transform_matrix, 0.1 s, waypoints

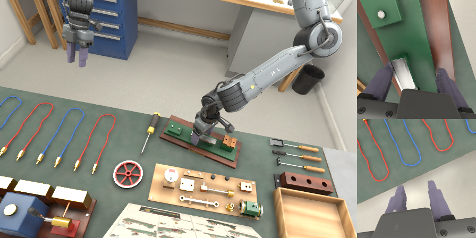R 361 -279 202, 42 0 -91, 0 -100 0, 40. L 344 262 42, 3 1 -100, -91 42 -2, 74. Base. Camera 858 271 768, -60 -14 -79, -38 91 13
right matrix: 0.906 0.000 0.424 0.361 -0.002 -1.000 0.003 -0.279 0.424 -0.003 -0.906 0.202; gripper: 0.040
left matrix: -0.419 -0.907 0.025 0.344 -0.908 0.420 0.010 0.262 -0.020 -0.019 -1.000 0.042; gripper: 0.074
base: 0.000 0.000 0.000

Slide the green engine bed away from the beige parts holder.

right matrix: 0.907 -0.007 0.421 0.358 -0.010 -1.000 0.005 -0.280 0.421 -0.009 -0.907 0.201
left matrix: -0.410 -0.912 0.022 0.340 -0.912 0.410 0.010 0.261 -0.018 -0.016 -1.000 0.041; gripper: 0.034
base: 0.000 0.000 0.001
